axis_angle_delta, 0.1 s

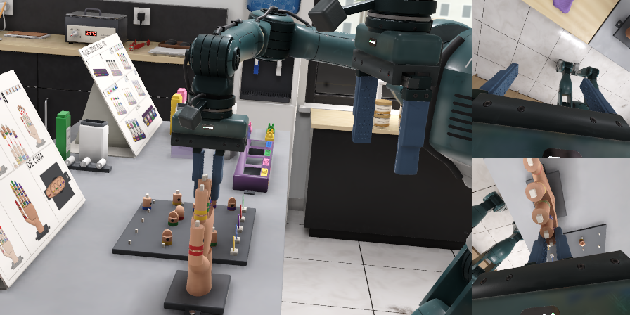R 497 -29 159, 0 0 -100, 95 -30 0, 15. L 379 340 332, 0 0 -100, 0 -100 0, 110. Base. Camera 684 1033 512, -20 -94 -27, -98 19 7

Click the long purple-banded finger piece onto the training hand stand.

right position: 0.0 0.0 0.2; rotation: -0.32 0.95 -0.04 0.4; gripper: 0.0
left position: 0.0 0.0 0.0
base: 0.0 0.0 0.0
